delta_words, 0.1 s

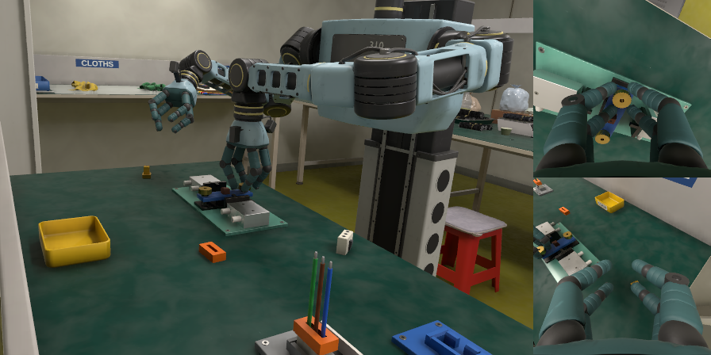R -234 180 1107, -20 59 -78, -97 0 24, 25, tips 19 -21 131, 19 21 131, -19 21 131, -19 -21 131. L -28 269 926, 0 100 0, 80 0 -60, 13, tips 19 15 131, 19 -15 131, -19 -15 131, -19 15 131. Base. Camera 319, 2 27 96, 100 -6 0

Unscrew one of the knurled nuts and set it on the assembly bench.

R tipaway 0 open 1t500500500i500500500m500500500r500500500 L right 0 tipaway 0 close 7t500495500i500505500m500505500r500495500 B500500500
